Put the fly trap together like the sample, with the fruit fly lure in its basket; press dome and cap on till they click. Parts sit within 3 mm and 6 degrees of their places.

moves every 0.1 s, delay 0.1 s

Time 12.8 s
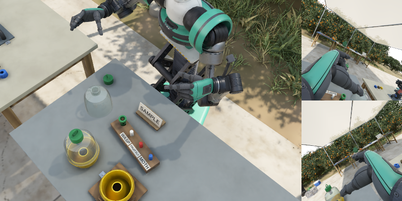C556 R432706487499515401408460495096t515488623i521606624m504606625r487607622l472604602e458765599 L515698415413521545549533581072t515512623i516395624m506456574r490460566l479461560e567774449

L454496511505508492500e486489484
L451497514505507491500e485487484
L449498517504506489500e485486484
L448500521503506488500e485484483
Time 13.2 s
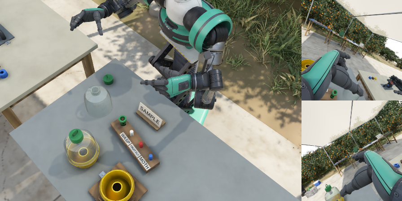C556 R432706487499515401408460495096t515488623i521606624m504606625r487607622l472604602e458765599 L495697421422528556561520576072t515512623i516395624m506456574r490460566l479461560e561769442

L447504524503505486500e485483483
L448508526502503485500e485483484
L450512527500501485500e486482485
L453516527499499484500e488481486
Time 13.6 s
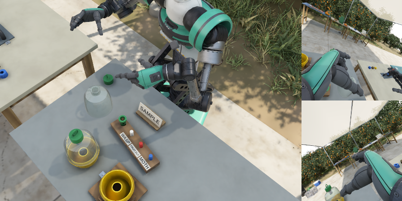C556 R432706487499515401408460495096t515488623i521606624m504606625r487607622l472604602e458766599 L474701432433542561568505573072t515512623i516395624m506456574r490460566l479461560e555761435

L456520526498497484500e489480486
L460524524496496484500e490480487
L465528520495495485500e491481488
L469530516494493486500e492481489
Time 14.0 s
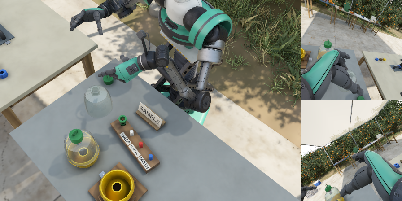C556 R432706487499515401408460495096t515488623i521606624m504606625r487607622l472604602e458766599 L457712442442559555565493576072t515512623i516395624m506456574r490460566l479461560e550753429

L474532512493492487500e494482490
L479531508492491488500e495482491
L483531503492491489500e496483492
L487530500492492491500e497485493
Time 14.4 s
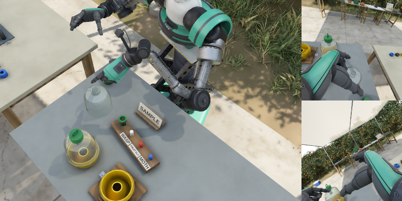C556 R432706487499515401408460495096t515488623i521606624m504606625r487607622l472604602e458765599 L448726445448575541553491584072t515512623i516395624m506456574r490460566l479461560e548745425

L490528497492492492500e498487494
L493524496492492493500e498488495
L495520495493493495500e499489496
L497518494494494496500e500491496
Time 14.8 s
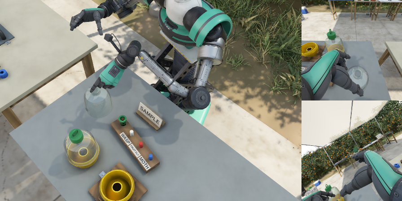C556 R432706487499515401408460495096t515488623i521606624m504606625r487607622l472604602e458765599 L444737442452584527543496590072t515512623i516395624m506456574r490460566l479461560e547740423

L499514494495495497500e500493497
L499510495496497498500e500495498
L500506497497498498500e500496499
L500503499e500498499
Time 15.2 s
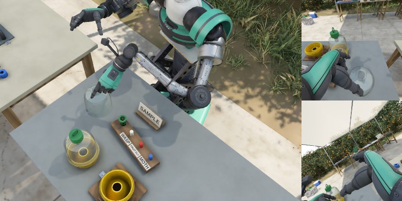C556 R432706487499515401408460495096t515488623i521606624m504606625r487607622l472604602e458765599 L444742440454587519538500593072t515512623i516395624m506456574r490460566l479461560e547738422

hold
hold
hold
L499503501t500497501i500502501
L497507503t500492501i500508501
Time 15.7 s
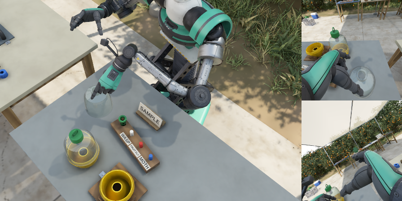C556 R432706487499515401408460495096t515488623i521606624m504606625r487607622l472604602e458765599 L444743440454587518537500593072t515512623i516395624m506456574r490460566l479461560e547738422

L496509503t500489501i500511501
L496508503t500488501i500512501
L496508503t500488500i500513500
L496508503t500488500i500513500
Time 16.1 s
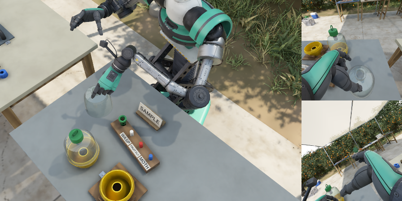C556 R432706487499515401408460495096t515488623i521606624m504606625r487607622l472604602e458765599 L442746441454587519538500593053t515500625i516408625m506456574r490460566l479461560e546739423

L496508503t500489500i500510500
L496508503t500495500
L496509503t500497500
L496509503t500500499i500502500
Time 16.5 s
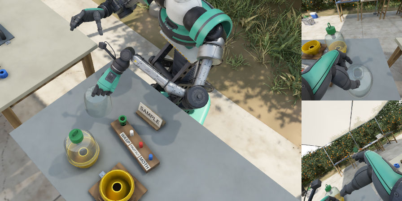C556 R432706487499515401408460495096t515488623i521606624m504606625r487607622l472604602e458765599 L440750442454587519538500593036t515489625i516419625m506456574r490460566l479461560e545741424

L496508503t500493499i500508499m500500499r500499498l500500499
L496507503t500498500i499500500m500501500r500499500l501500500
L497506502
L498504501t500499500i500502500m500500501r500500501
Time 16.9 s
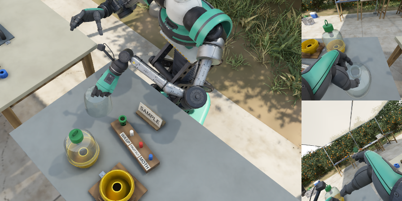C556 R432706487499515401408460495096t515488623i521606624m504606625r487607622l472604602e458765599 L439753444454587519538500593030t515485624i515423625m506457574r490459566l479461559e544742425

L499502500t500496500i500505500
L499501500
Lt500496500i500505500
Lt500496500i500505500
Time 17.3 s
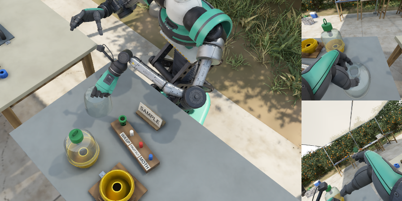C556 R432706487499515401408460495096t515488623i521606624m504606625r487607622l472604602e458765599 L438754444454587519538500593026t515482624i515426625m506457574r490459566l479461560e544743425

Lt499500500i500505500
Lt500498500
Lt500490499i501510498m500500498r500500498l500500498
Lt501481496i502517495m500500497r500500497
L501498500t501479495i502518494m500500497l500500497
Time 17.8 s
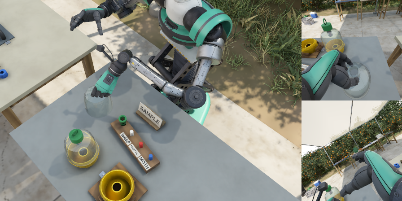C556 R432706487499515401408460495096t515488623i521606624m504606625r487607622l472604602e458765599 L438754444454587519538500593023t515480624i515430625m506457573r490459565l479461558e544743425

L501490500500499501500t502478495i503520495m500500497r500500497
L501479500500498501500i503520495m500500497r500500497l501500497
L503468499501497500500m500500497
L506461496501496500500m500500497r500500497l501499498e491482496
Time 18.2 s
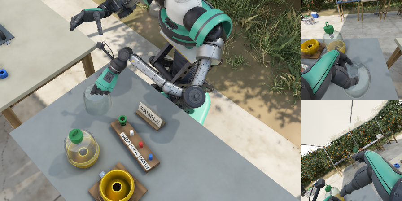C556 R432706487499515401408460495096t515488623i521606624m504606625r487607622l472604602e458765599 L439747443453586518535500594022t515479624i516430625m506456569r490460561l479461555e542740425

L514458490500494500500m500500497l500500498
L522459482500493500500
R501499500 L531467475500493500500m500500497r500499497l500500498
L537478469500493499500
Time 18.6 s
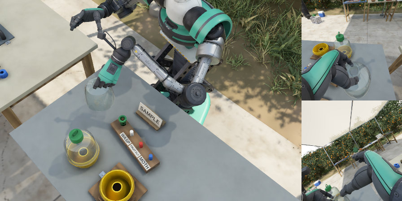C556 R432706487499515401408460495096t515488623i521606624m504606625r487607622l472604602e458765599 L447731436451586513526500597022t515479624i516430625m506456566r490460559l479460553e544733422

L541489466500493499500e538494487
L541497464500493500500m500499498r500499499l500499499e545495488
L540501462500493500500
L536502460500493500500
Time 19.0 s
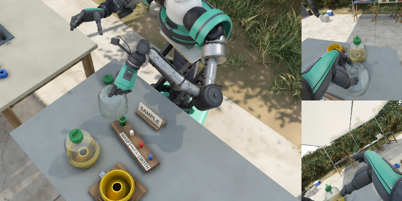C556 R432706487499515401408460495096t515488623i521606624m504606625r487607622l472604602e458766599 L464729421450586508516499599022t515479624i516430625m506456563r490458557l478459552e562731417

L530502456500493500500t503479495r499499499l500499499
L523502452500493500500
L516502448499493499500
L510502447499492499500e512493500
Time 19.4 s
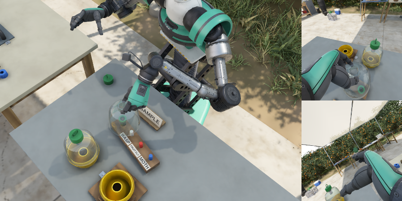C556 R432705487499515401408460495096t515488623i521606624m504606625r487607622l472604602e458765599 L474730400450587503506499600022t516479624i516430625m506455563r490458556l478458551e575729417

L504502446500492500500
L501502446500492501500
L497503447500493500500
L494503447499493500500
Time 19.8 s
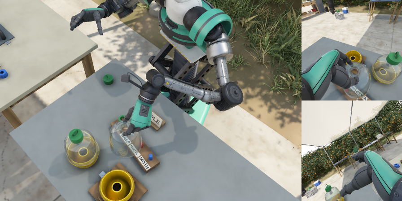C556 R432706487499515401408460495096t515488623i521606624m504606625r487607622l472604602e458765599 L475731377450587498495499600022t516479624i516430625m506455563r490458556l478458551e574728417

L490503447499493500500
L488503448500492500500
L487502451500493501500
L487502456499493501500
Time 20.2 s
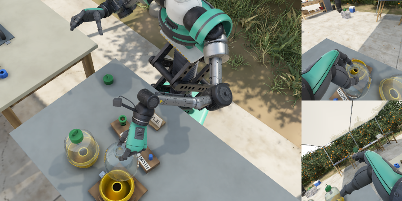C556 R432706487499515401408460495096t515488623i521606624m504606625r487607622l472604602e458765599 L471732355451587494485498599022t516479624i516430625m506455563r490458556l478458551e562727416

L488502463499494500500
L489501472499495500500
L493500485
hold
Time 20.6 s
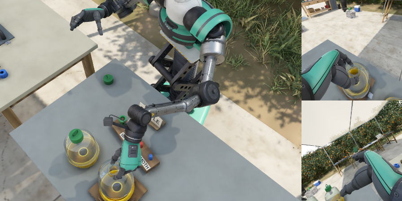C556 R432706487499515401408460495096t515488623i521606624m504606625r487607622l472604602e458765599 L467733342451587490479499598022t516479624i516430625m506455563r490458556l478458551e551724417

L499499500
hold
hold
hold
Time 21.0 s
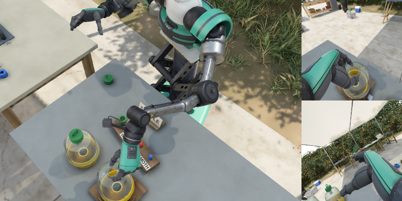C556 R432706487499515401408460495096t515488623i521606624m504606625r487607622l472604602e458765599 L467733342451587490478500598022t516479624i516430625m506455563r490458556l478458551e551724417

L500499501
L501500500
L502502499500500499500
L502506498
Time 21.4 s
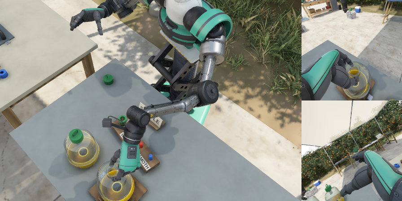C556 R432706487499515401408460495096t515488623i521606624m504606625r487607622l472604602e458765599 L468733342452587489478500598022t516479624i516430625m506455563r490458556l478458551e551724417

L501509499500500499500
L500510500
L500510500
L500511500
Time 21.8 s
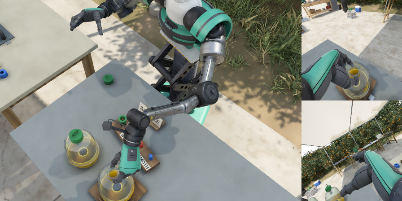C556 R432706487499515401408460495096t515488623i521606624m504606625r487607622l472604602e458765599 L468738341452587490478500598022t516479624i516430625m506455563r490458556l478458551e551726418

L501513500e506504499
L501513501
L500518500
L500522499
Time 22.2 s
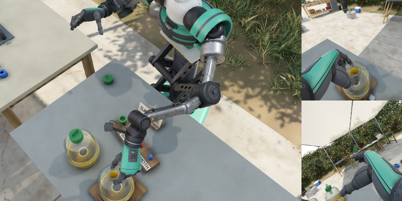C556 R432705488499515401408460495096t515488623i521606624m504606625r487607622l472604602e458765599 L468740342451586489479501598022t518479624i517430625m506455563r490458556l478458551e553727417

L499526498
L499528498
L499530498
L498532498
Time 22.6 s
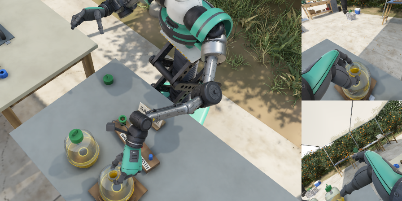C556 R432705488499515401408460495096t515488623i521606624m504606625r487607622l472604602e458765599 L468741342449585487479502598022t521479624i518429625m506455563r490458556l478458551e555728417

hold
L497524497
L497512497
L497502498
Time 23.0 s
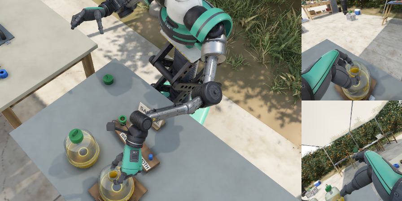C556 R432705488499515401408460495096t515488623i521606624m504606625r487607622l472604602e458766599 L468741342450586488479502598022t520478624i518429625m506455563r490458556l478458551e554728417

L498494498
L499492499
L500493500
hold
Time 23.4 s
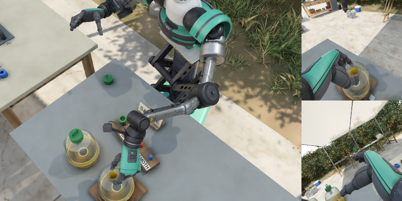C556 R432705487499515401408460495096t515488623i521606624m504606625r487607622l472604602e458766599 L468738341452587490478500598022t517479624i516429626m506455563r490458556l478458551e552726417

hold
hold
hold
L500502500
L500505500t501485497i501516496
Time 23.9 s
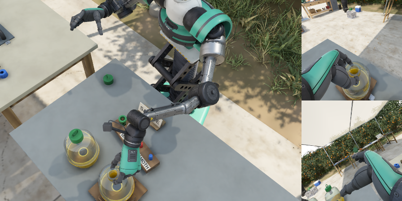C556 R432705487499515401408460495096t515488623i521606624m504606625r487607622l472604602e458765599 L468738341452587490478500598022t517479624i516429626m506455563r490458556l478458551e552726417

L500505500t500495499i500506499
Lt500501500i500499500
Lt500501500i501498500
L500500500t500501500i501498500
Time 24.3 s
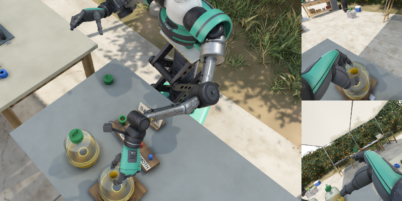C556 R432705487499515401408460495096t515488623i521606624m504606625r487607622l472604602e458765599 L468740341452587489478500598025t517481624i516427626m506455563r490458556l478458551e552727417

L500491500t500502500i500498500
L501480502t500505500i500494500m500500502r500501501l500501501
L505474509500499500500t499506500i499493500m500501506r501503503
L510477517500497500500t498496500i499504500m500501511r500502510l501502509e513495497
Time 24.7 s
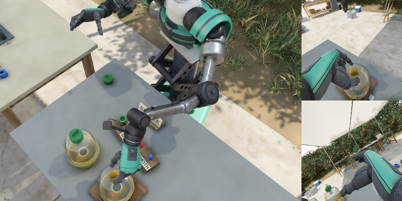C556 R432706487499515401408460495096t515488623i521606624m504606625r487607622l472604602e458765599 L468733343452587489478500598032t516485624i516422626m506456565r490459557l478459551e552724417

L518492528500496500500i499505500r500501509l501502508
L523509538500496500500
L526519543500496500500t500495500i500505500
L526521544500496499500t500496500
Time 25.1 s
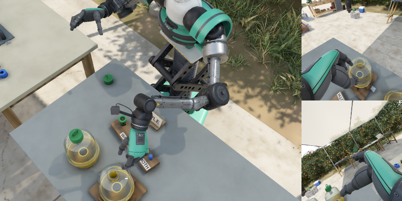C556 R432706487499515401408460495096t515488623i521606624m504606625r487607622l472604602e458765599 L477734357452587486472500596022t515479624i515427626m506457574r490460566l479461559e566729416

L526522544500496499500t500499500
L525523544500496500500t501492499i501509498m500500499r500500499l500500499e539499504
L525525543501495500500t500499500i500502500m500500501r500499500l501500500
L525527542501496499500i500499500r500500501
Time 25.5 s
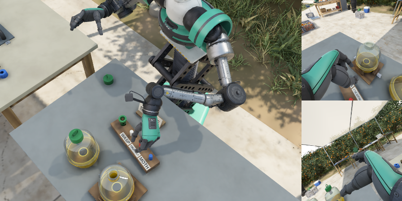C556 R432705487499515401408460495096t515488623i521606624m504606625r487607622l472604602e458765599 L488744375453586482466501594013t515474624i516435625m506457573r490460565l479461559e583729418

L522529537501496499500m500500501r500500501l500500501
L518530532500496499500t500501500
L513530522500497500500
L508527513501498500500
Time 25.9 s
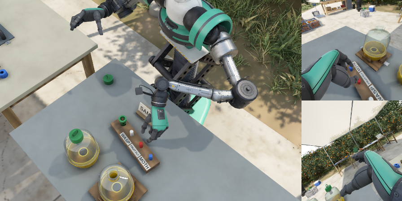C556 R432706487499515401408460495096t515488623i521606624m504606625r487607622l472604602e458765599 L495756389454586479461501592017t515476624i515431625m506457574r490460566l478461560e592727420

L504517506
L501506502
hold
hold
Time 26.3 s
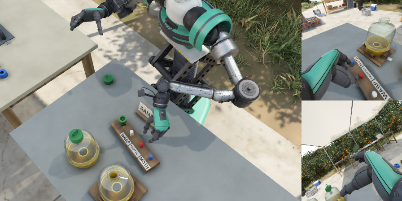C556 R432705487499515401408460495096t515488623i521606624m504606625r487607622l472604602e458765599 L496761390454587480460500592017t515476624i515431625m506457574r490460566l478461560e593728421

L496508499t500498500i500502500
L492516498t500496499i500504499m500500499r500500499l501500499
L489521497500499500500t500498500i500502500m500499500l501500500
L489521496t500497500i500502500m500500499
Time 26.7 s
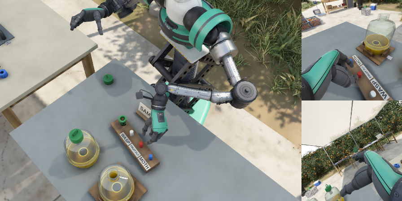C556 R432706487499515401408460495096t515488623i521606624m504606625r487607622l472604602e458765599 L494766390455587480459500591013t515473624i516434625m506457574r490460566l479461559e590732421

L491518497t500494499i500506499m500500498r500500498l500499498
L493513499t500499500i500501500m500500501r500500501l500499500e493506500
L495508499t500502500i500498500m500500501r500500501
L497504499t500501501i500500501l500500501
